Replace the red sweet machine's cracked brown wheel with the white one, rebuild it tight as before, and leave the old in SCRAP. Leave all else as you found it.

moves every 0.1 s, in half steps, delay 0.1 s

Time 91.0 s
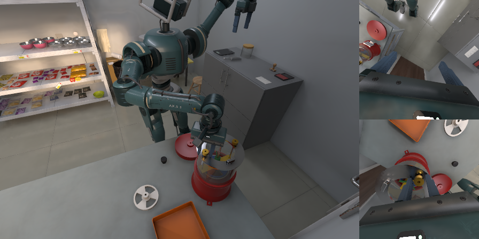C542 R524629347500600500409500542033e455579375 L580556495500600500569499572110e569529564

R500500500500604500500
R500500500500604500500e498496502
R500500500500604500500
R500498500502602500500
R500500500502604500500
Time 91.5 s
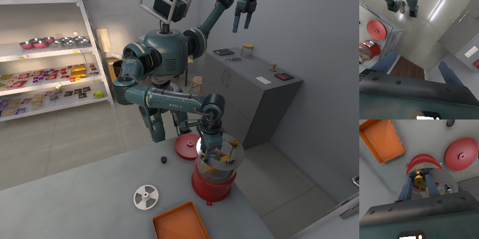C542 R524629347500600500484500599033e455578375 L580556495500600500569499572110e569530564

R500502500500604500500e498494500
R500500500500602500500
R500498500500602500500
R500502500500604500500
R500500500500604500500e500498500
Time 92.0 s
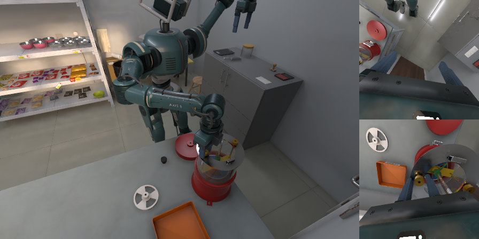C542 R524629347500600500573500568033e455577375 L580556495500600500569499572110e569529564

R500500500500602498500
R500498500500602498500e498494500
R500500500502604500500
R500500500500602500500
R500500500500604500500e500496500
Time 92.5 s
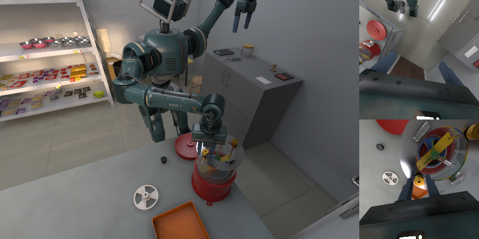C542 R524629347500600500597500477033e455577375 L580556495500600500569499572110e569529564

R500500500500580500500
R500500500500538500500
hold
hold
R500500500500498498467
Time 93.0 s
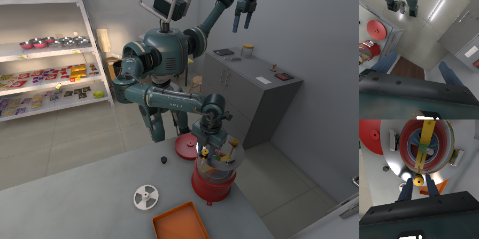C542 R524629347500600500576500435033e455576375 L580556495500600500569499572110e569529564

hold
R500500500500500500500
hold
hold
hold
R500500500500476500500
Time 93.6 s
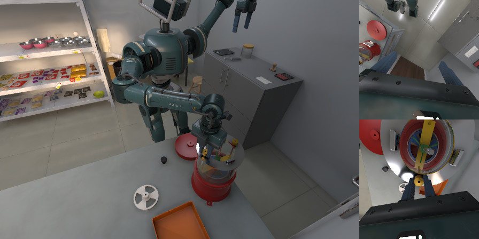C542 R524629347501600500577499436022e455576375 L580556495500600500569499572110e570529564

R500500500500434500500
R500500500500406502500e502498502
R500500500500396502500
R500500500500396500500
R500500500498396500500
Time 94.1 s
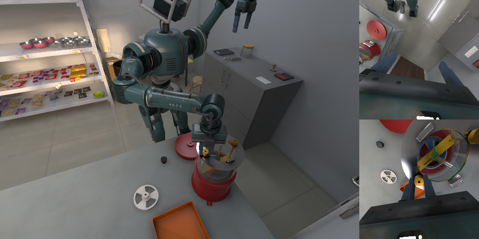C542 R524629347501600500600499503022e455577375 L580556496500600500569499572110e569529564

R500500500498396502500e498498502
R500500500498396500500
R500500500498396500500
R498500500498396500500e502498498
R498500500498396500500
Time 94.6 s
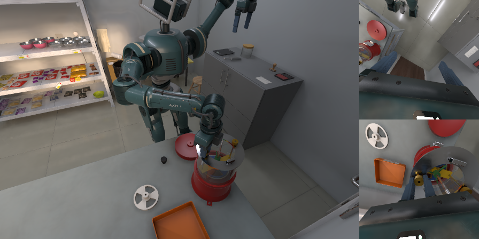C542 R524629347500600500553499585022e455578375 L580556495500600500569499572110e569529564

R498500500498396500500
R498500500498396500500
R500500500498396500500e502500500
R500500500498394500500
R498500500498396500500
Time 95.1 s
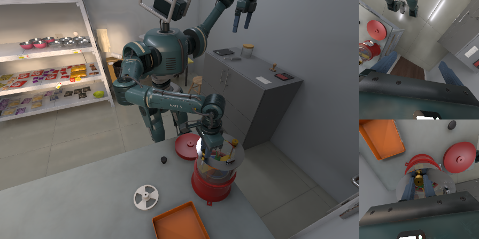C542 R524629347500600501458500591022e455578375 L580556495500600500569499572110e570529564

R498500500498396500500e496496501
R500500500498394500500
R500500500498396498500
R500500498500398500500
R500498498500420500500
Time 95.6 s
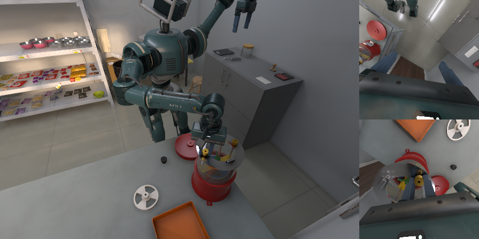C542 R524628347500600500401500514022e455578375 L580556495500600500569499572110e569529564

R500494500500460500500
R500492500
R500496500
hold
hold
R500472500e502482502
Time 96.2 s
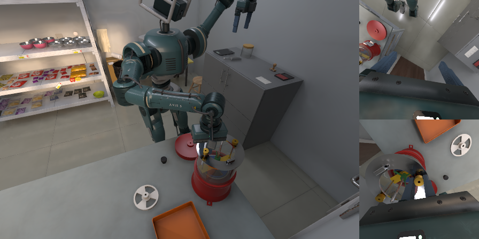C542 R524627347500600500401500487022e455579375 L580556495500600500569499572110e569529564

R498444500e501468504
R494428503500504500500
R488434504500508500500
R477466508500512500500
R465504511500518500500
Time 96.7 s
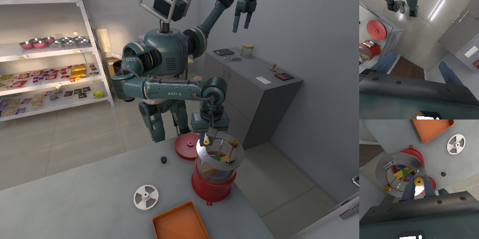C542 R523614348500600500401500490022e455572376 L580556496500600500569499572110e569529564

R457528513500528500500
R454538515502534500500
R454548515502534500500
R454554515500536500500
R457556513500536500500
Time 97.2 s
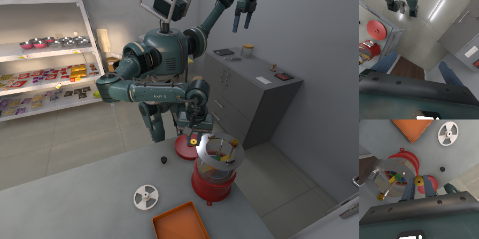C542 R512621351501600500401501516022e441576374 L580556495500600500569499572110e569529564

R463552512500536500500
R465556511502536502500e462512506
R465558511502536500500
R463562512500536500500
R463564512500534500500
